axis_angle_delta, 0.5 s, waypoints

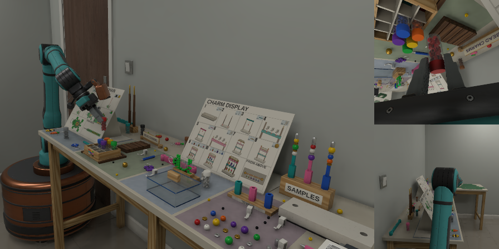R 820 -159 949, 52 37 -77, -58 81 0, 24. Base. Camera 1850 -911 1233, -57 79 -23, 80 60 5

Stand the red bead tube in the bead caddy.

position: 0.9 -0.9 -1.3; rotation: 0.15 0.06 0.99 0.5; gripper: 0.0
base: 0.0 0.0 0.0
